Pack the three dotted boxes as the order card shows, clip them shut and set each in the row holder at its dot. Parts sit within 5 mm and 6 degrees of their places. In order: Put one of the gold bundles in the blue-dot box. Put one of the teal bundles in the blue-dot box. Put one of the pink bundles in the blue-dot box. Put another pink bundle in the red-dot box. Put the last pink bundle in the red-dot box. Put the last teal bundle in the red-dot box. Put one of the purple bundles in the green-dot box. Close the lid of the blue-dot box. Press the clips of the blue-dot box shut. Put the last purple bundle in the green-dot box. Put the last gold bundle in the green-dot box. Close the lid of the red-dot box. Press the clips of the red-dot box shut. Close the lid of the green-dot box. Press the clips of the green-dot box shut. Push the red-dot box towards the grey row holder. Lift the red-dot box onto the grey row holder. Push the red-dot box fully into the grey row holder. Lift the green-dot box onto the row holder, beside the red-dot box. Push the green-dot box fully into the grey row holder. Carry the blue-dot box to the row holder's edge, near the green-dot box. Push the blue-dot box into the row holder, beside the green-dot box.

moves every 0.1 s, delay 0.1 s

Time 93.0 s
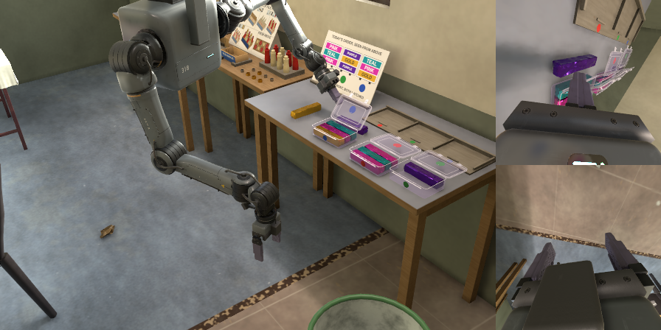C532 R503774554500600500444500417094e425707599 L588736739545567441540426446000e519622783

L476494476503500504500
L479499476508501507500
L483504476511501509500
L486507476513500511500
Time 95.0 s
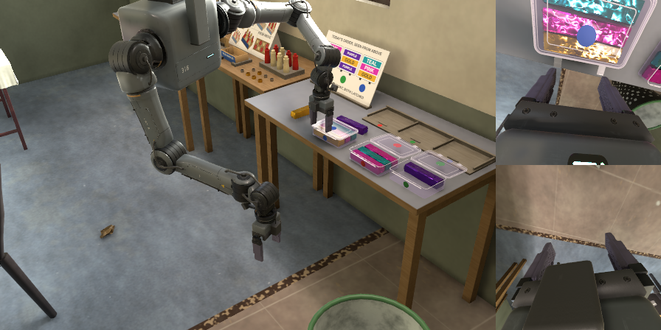C532 R503774554500600500444500417094e425707599 L562740694500600500559500420077e545641758

L499512499
L499512499
L500513500
L502515501
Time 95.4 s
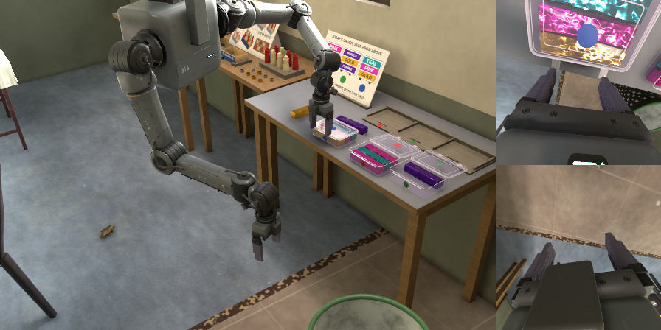C532 R503774554500600500444500417094e425707599 L562745694500600500559500420077e545643757

L503515503
L504513504e501502498
L502508502e501500499
Le501499499
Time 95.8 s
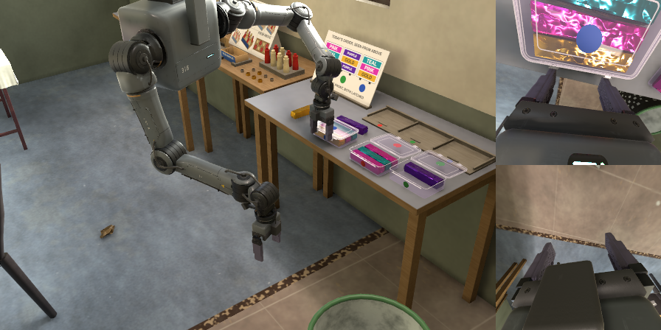C532 R503774554500600500444500417094e425707599 L563751695500600500559500420077e545645756

L500501500
hold
L500500500500501500500
hold
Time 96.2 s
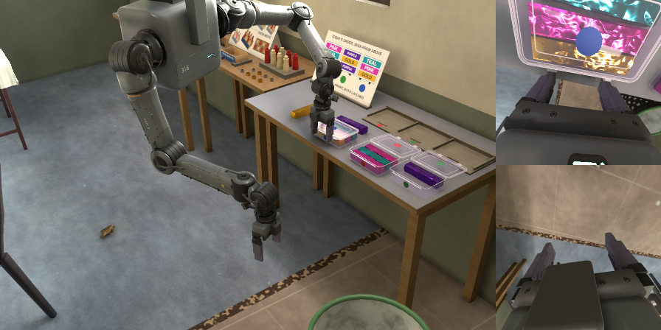C532 R503774554500600500444500417094e425707599 L564752695500600500559500420077e546645756

hold
L497493497
L495484495
L498471498
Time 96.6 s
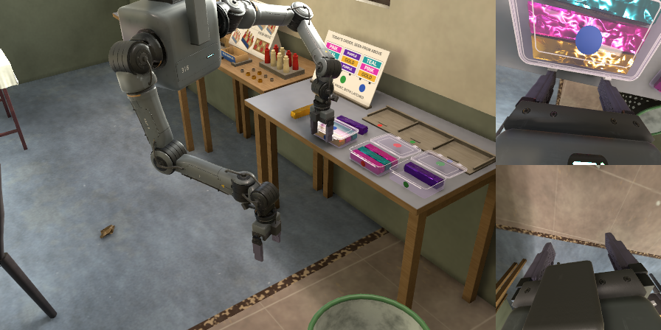C532 R503774554500600500444500417094e425707599 L563751694500600500559500419077e546645756

L504462503500499500464
L509471508499494500500
L511487510498488500500
L510496509498484500500
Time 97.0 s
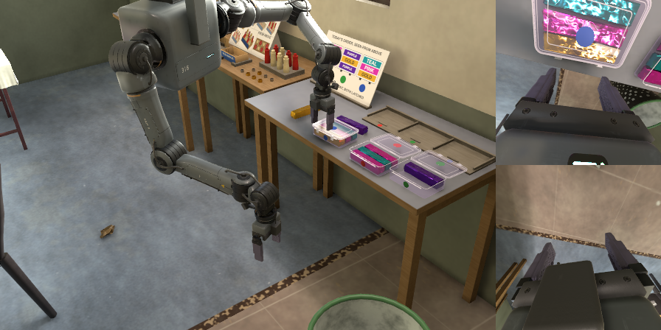C532 R503774554500600500444500417094e425707599 L564738695500600499562499421077e544639760

L510499509498483500500
L511501510498483501500
L513502511498482501500
L514501512498482500500
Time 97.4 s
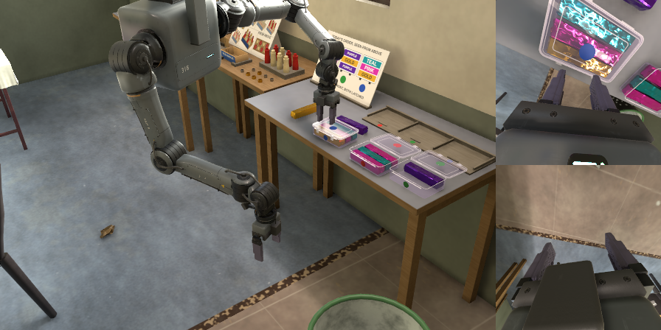C532 R503774554500600500444500417094e425707599 L569737699500600496579498439041e542637763

L514501512498483500500
L515502512498482500500
L514502512498482500500
L514502512497483500500
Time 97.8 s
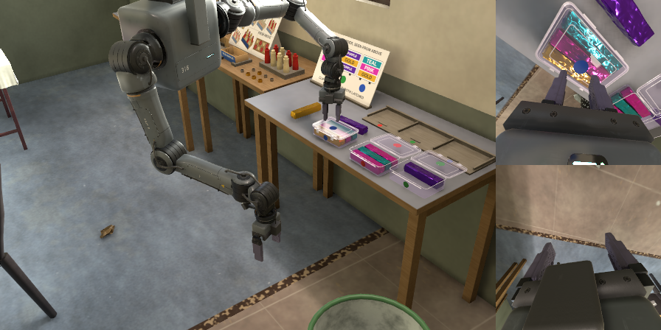C532 R503774554500600500444500417094e425707599 L576738704501600493593497463041e540636765

L514502513497483500500
L515501513498482500500
L515501512498482500500
L514502512498483500500
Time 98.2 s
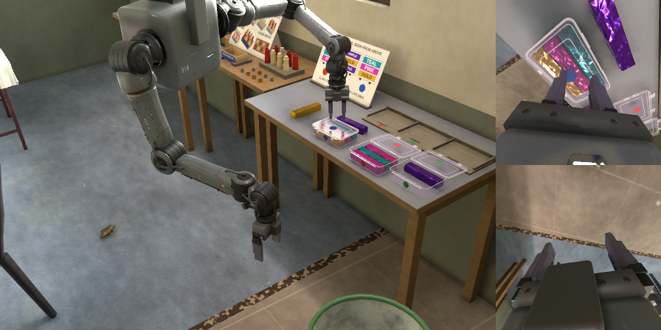C532 R503774554500600500444500417094e425707599 L582738710503599490599496490041e539635767

L514502513498483500500
L514501512498482500500
L515501512498482500500
L514502511498483500500
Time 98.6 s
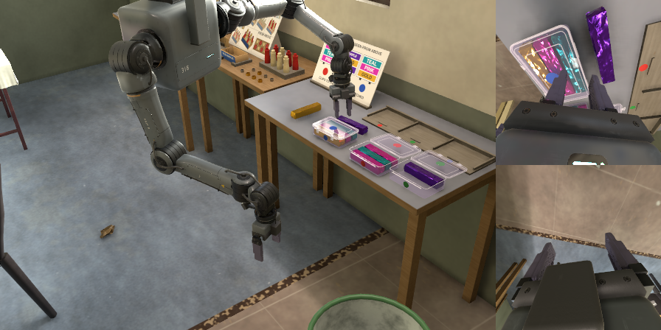C532 R503774554500600500444500417094e425707599 L589739715505599488599497517041e538635768

L512502510497483500500
L509502508497482501500
L508503508498483501500
L509509510499485500500
